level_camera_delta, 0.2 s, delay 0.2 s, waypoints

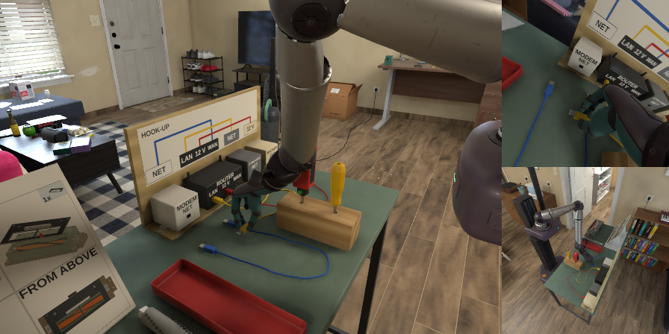R -23 468 663, -8 99 -10, -77 0 64, 9, tips 13 33 125, 24 56 126, 6 58 125, -9 41 58, -21 40 52. Base. Camera 1261, -1 43 90, 100 2 0

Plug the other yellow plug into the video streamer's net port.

R509483521501523499491t503519493i498488495m500493497r500500500l500501500 B500500500
